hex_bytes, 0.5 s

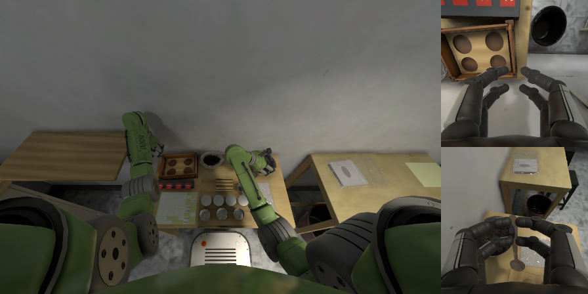R 250 653 353, 77 62 17, 21 0 -98, 5, tips 18 -12 130, 18 9 129, -18 9 129, -18 -10 130. L -365 702 450, 0 100 0, -100 0 1, 19, tips 18 17 146, 18 -17 146, -18 -17 147, -18 17 146. Base. Head 0 55. Camera 852, 0 82 57, 100 0 0

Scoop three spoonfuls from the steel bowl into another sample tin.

A5C58BCF05B47F49CDFD08008008008008008008008008008008008007FA803805800800800D9A800800800800800800800800800800800800800800800800800
